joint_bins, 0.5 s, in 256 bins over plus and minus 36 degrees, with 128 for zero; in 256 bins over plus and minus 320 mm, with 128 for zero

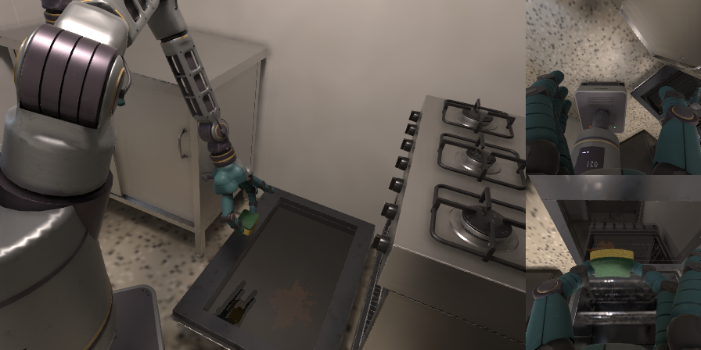R joints 11 71 -44 110 36 3 -17, 328 -612 501, -26 -28 -92, 72 -69 1, 74, tips 0 -55 232, 37 158 212, 0 47 235, -37 160 211. L joints -38 52 -15 94 -8 45 124, 640 -127 852, 0 0 -100, 0 -100 0, 202, tips 0 120 232, 37 -117 234, 0 -117 234, -37 -117 234. Torso joints 18. Camera -567 -277 1386, 74 -32 -58, -34 -94 8

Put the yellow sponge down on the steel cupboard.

81 102 83 146 128 171 124 74 128 128 128 128 128 128 128 128 128 128 128 128 128 128 128 128 128 128 128 255 128 128 128 128 128 128 128 128 128 128 128 128 128
